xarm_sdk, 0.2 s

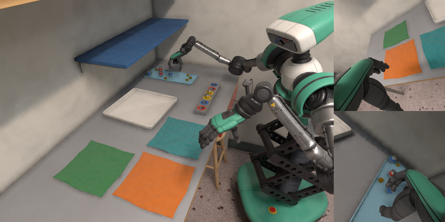R 633 -533 86, 0 1 -100, 92 -38 0, 45, tips 15 16 124, 24 76 125, 6 76 126, -10 40 66, -22 39 60. L 473 365 223, 0 0 -100, -100 0 0, 96, tips 15 12 123, 21 -106 124, 4 -106 125, -12 -107 122, -28 -104 102. Base. Camera 601 972 760, 6 -83 -56, -100 -4 -5
right.set_servo_cartesian([633.4, -532.8, 86.2, -179.8, -0.5, 67.4])
right.set_gripper_position(397)
right.move_thumb(15.0, 16.5, 124.5)
right.move_index(23.8, 76.4, 125.3)
right.move_middle(6.0, 76.3, 125.7)
right.move_ring(-9.8, 40.1, 65.7)
right.move_little(-21.5, 38.7, 59.5)
left.set_servo_cartesian([472.7, 365.1, 223.3, 180.0, 0.0, -90.0])
left.set_gripper_position(850)
left.move_thumb(15.1, 12.1, 123.1)
left.move_index(21.1, -105.7, 124.2)
left.move_middle(4.0, -106.2, 125.3)
left.move_ring(-12.5, -106.9, 121.5)
left.move_little(-28.1, -104.4, 102.2)
base.move(0.0, 0.0, 0.0)

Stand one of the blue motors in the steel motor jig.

right.set_servo_cartesian([656.1, -564.9, 79.1, -180.5, -0.3, 62.6])
right.set_gripper_position(395)
right.move_thumb(15.2, 17.0, 124.4)
right.move_middle(5.9, 75.5, 125.6)
right.move_ring(-9.9, 40.0, 65.7)
right.move_little(-21.5, 39.2, 59.3)
left.set_servo_cartesian([472.7, 365.2, 223.3, 180.0, 0.0, -90.0])
